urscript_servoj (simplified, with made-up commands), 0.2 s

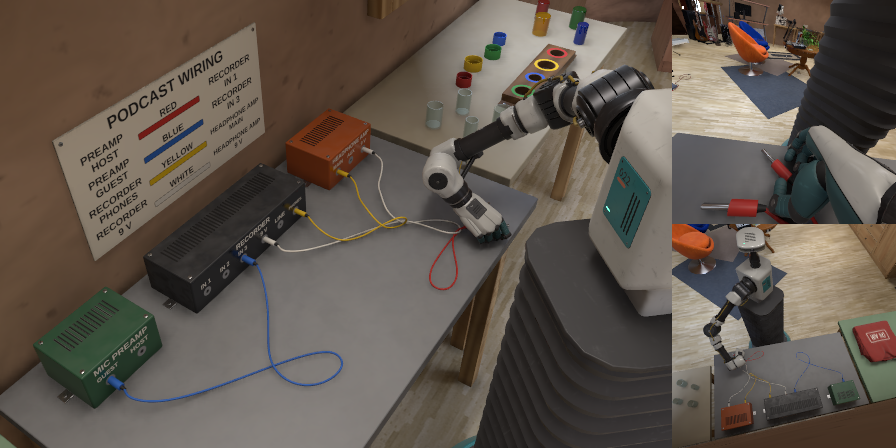R joints -31 57 74 -106 95 47, 37 -464 -1, -37 -23 -90, -53 85 0, 14, tips 17 26 107, 18 67 107, 6 44 71, -10 40 62, -21 40 57. Torso joints 438. Base. Camera 584 651 1106, -11 -73 -67, -99 15 0
servoj([-0.5428, 1.0002, 1.2960, -1.8429, 1.6561, 0.8290])
rq_move(217)
set_thumb([0.017, 0.026, 0.107])
set_index([0.018, 0.067, 0.107])
set_middle([0.006, 0.044, 0.071])
set_ring([-0.010, 0.040, 0.062])
set_little([-0.021, 0.040, 0.057])
set_torso([0.438])
set_base([0.000, 0.000, 0.0000])

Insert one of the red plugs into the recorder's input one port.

servoj([-0.5448, 0.9966, 1.2856, -1.8464, 1.6505, 0.8184])
rq_move(229)
set_thumb([0.017, 0.030, 0.107])
set_index([0.018, 0.062, 0.108])
set_middle([0.006, 0.043, 0.075])
set_ring([-0.010, 0.041, 0.066])
set_little([-0.021, 0.039, 0.059])
set_base([0.000, 0.000, -0.0004])
